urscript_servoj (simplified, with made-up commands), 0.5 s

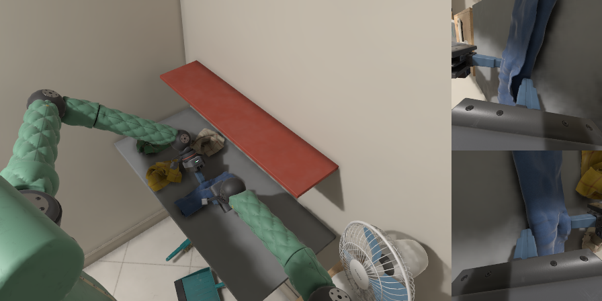R joints 69 3 -97 87 -107 51 -99, 640 359 21, -3 50 -87, -6 86 50, 0. L joints 66 75 -97 98 134 -49 -5, 646 456 20, 5 -72 -69, -4 69 -72, 0. Torso joints 752. Base. Camera 208 -330 1164, 39 57 -72, 82 -57 0
right: servoj([1.1980, 0.0598, -1.6952, 1.5157, -1.8669, 0.8889, -1.7298])
right: rq_move(255)
left: servoj([1.1436, 1.3159, -1.6973, 1.7088, 2.3389, -0.8553, -0.0877])
left: rq_move(255)
set_torso([0.752])
set_base([0.000, 0.000, 0.0000])

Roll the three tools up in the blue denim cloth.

right: servoj([1.1977, 0.0445, -1.6946, 1.5034, -1.8676, 0.8903, -1.7265])
left: servoj([1.1429, 1.3141, -1.6969, 1.7126, 2.3356, -0.8512, -0.0827])
set_base([0.000, 0.000, -0.0001])
